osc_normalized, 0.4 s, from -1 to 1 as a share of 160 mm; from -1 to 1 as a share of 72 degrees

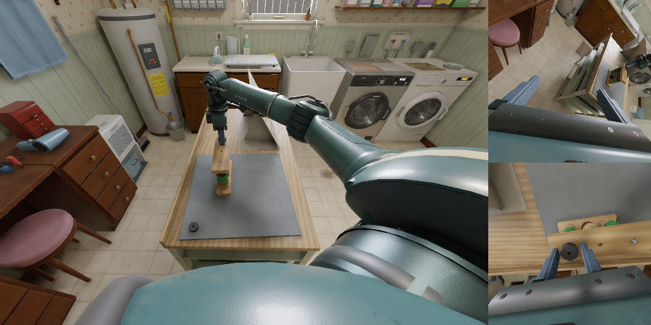R 605 -264 172, 1 0 -100, -90 43 0, 40. L 355 413 347, 65 -41 -64, -23 -91 35, 110. Base. Head -32 44. Camera 98 -44 573, 61 -38 -70, -54 -84 0

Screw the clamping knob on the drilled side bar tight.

[0.000, 0.000, 0.000, -0.005, 0.004, 0.655, 0.26, 0.000, 0.000, 0.000, 0.000, 0.000, 0.000, -1.00, 0.000, 0.000, 0.000, 0.000, 0.000]
